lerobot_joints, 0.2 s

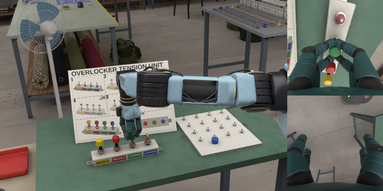R joints -2 119 19 122 -57 87 127, 360 -307 279, 0 0 -100, 0 100 0, 112, tips 19 -66 131, 19 66 131, -19 66 131, -19 -66 131. L joints 53 106 -71 92 -80 73 -167, 313 603 90, 0 0 -100, -89 -45 0, 0, tips 19 4 131, 19 -7 131, -19 -6 131, -19 5 131. Torso joints 720. Base. Camera -801 492 770, 90 5 -42, 3 -100 -5
{"right_j1.pos": -1.8, "right_j2.pos": 119.3, "right_j3.pos": 18.5, "right_j4.pos": 122.2, "right_j5.pos": -56.8, "right_j6.pos": 87.1, "right_j7.pos": 126.7, "right_grip.pos": 100, "right_thumb_x.pos": 18.6, "right_thumb_y.pos": -65.9, "right_thumb_z.pos": 131.2, "right_index_x.pos": 18.6, "right_index_y.pos": 65.7, "right_index_z.pos": 131.2, "right_middle_x.pos": -18.6, "right_middle_y.pos": 65.7, "right_middle_z.pos": 131.2, "right_ring_x.pos": -18.6, "right_ring_y.pos": -65.7, "right_ring_z.pos": 131.2, "left_j1.pos": 52.7, "left_j2.pos": 106.2, "left_j3.pos": -70.9, "left_j4.pos": 92.3, "left_j5.pos": -80.3, "left_j6.pos": 72.7, "left_j7.pos": -166.6, "left_grip.pos": 0, "left_thumb_x.pos": 19.0, "left_thumb_y.pos": 4.3, "left_thumb_z.pos": 131.0, "left_index_x.pos": 18.6, "left_index_y.pos": -7.2, "left_index_z.pos": 131.3, "left_middle_x.pos": -18.6, "left_middle_y.pos": -6.2, "left_middle_z.pos": 130.6, "left_ring_x.pos": -18.6, "left_ring_y.pos": 5.5, "left_ring_z.pos": 131.4, "t1.pos": 720.3, "forward.pos": 0.0, "left.pos": 0.0, "turn_left.pos": 0.0}

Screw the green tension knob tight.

{"right_j1.pos": -1.8, "right_j2.pos": 119.3, "right_j3.pos": 18.6, "right_j4.pos": 122.2, "right_j5.pos": -56.8, "right_j6.pos": 87.1, "right_j7.pos": 126.7, "right_grip.pos": 100, "right_thumb_x.pos": 18.6, "right_thumb_y.pos": -65.8, "right_thumb_z.pos": 131.2, "right_index_x.pos": 18.6, "right_index_y.pos": 65.7, "right_index_z.pos": 131.2, "right_middle_x.pos": -18.6, "right_middle_y.pos": 65.7, "right_middle_z.pos": 131.2, "right_ring_x.pos": -18.6, "right_ring_y.pos": -65.7, "right_ring_z.pos": 131.2, "left_j1.pos": 52.6, "left_j2.pos": 106.1, "left_j3.pos": -70.8, "left_j4.pos": 92.3, "left_j5.pos": -80.4, "left_j6.pos": 72.8, "left_j7.pos": -165.5, "left_grip.pos": 0, "left_thumb_x.pos": 19.0, "left_thumb_y.pos": -2.0, "left_thumb_z.pos": 128.6, "left_index_x.pos": 18.6, "left_index_y.pos": 2.9, "left_index_z.pos": 127.2, "left_middle_x.pos": -18.6, "left_middle_y.pos": 2.0, "left_middle_z.pos": 127.3, "left_ring_x.pos": -18.6, "left_ring_y.pos": -4.7, "left_ring_z.pos": 126.2, "t1.pos": 720.3, "forward.pos": -0.1, "left.pos": 0.0, "turn_left.pos": 0.0}
